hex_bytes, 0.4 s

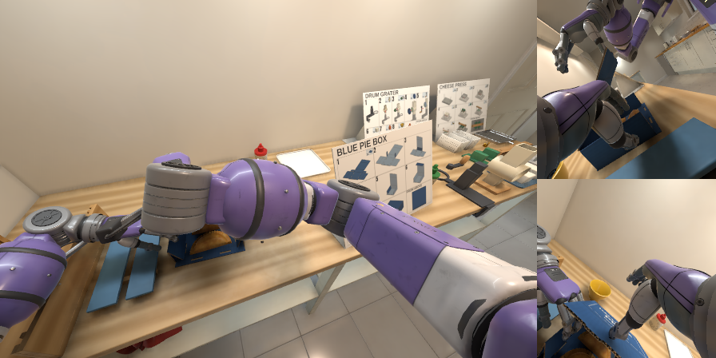R -204 283 288, -21 91 36, -45 -42 79, 96, tips 15 -7 123, 21 104 125, 4 106 125, -13 107 122. L -276 441 249, 54 83 11, -82 55 -16, 52, tips 15 -13 124, 21 -80 125, 4 -80 125, -12 -80 122. Base. Camera 507, 0 66 75, 100 0 0

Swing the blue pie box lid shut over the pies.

82C6F48FC8EE8017FE0008008008008008008008008008008008008005EB86A5FD5A47756EB75B800800800800800800800800800800800800800800800
